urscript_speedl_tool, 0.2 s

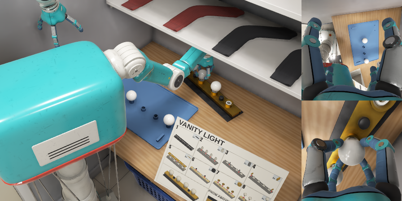R 286 1066 1175, 0 100 0, 94 0 34, 45, tips 0 -29 122, 29 0 123, 0 29 123, -29 0 123. L -312 647 942, 0 93 37, 4 -37 93, 126, tips 0 73 123, 73 0 123, 0 -73 123, -73 0 123. Base. Camera 1157, 1 73 68, 100 -2 0

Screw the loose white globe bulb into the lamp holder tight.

speedl(in_tool([-0.003, -0.004, -0.004, 0.01, -0.01, 2.04]), a=5) # right
rq_move(194) # right
set_thumb([0.000, 0.000, 0.000]) # right
set_index([0.000, 0.000, 0.000]) # right
set_middle([0.000, 0.000, 0.000]) # right
set_ring([0.000, 0.000, 0.000]) # right
speedl(in_tool([0.000, 0.000, 0.000, 0.00, 0.00, 0.00]), a=5) # left
rq_move(0) # left
set_thumb([0.000, 0.000, 0.000]) # left
set_index([0.000, 0.000, 0.000]) # left
set_middle([0.000, 0.000, 0.000]) # left
set_ring([0.000, 0.000, 0.000]) # left
set_base([0.000, 0.000, 0.00])
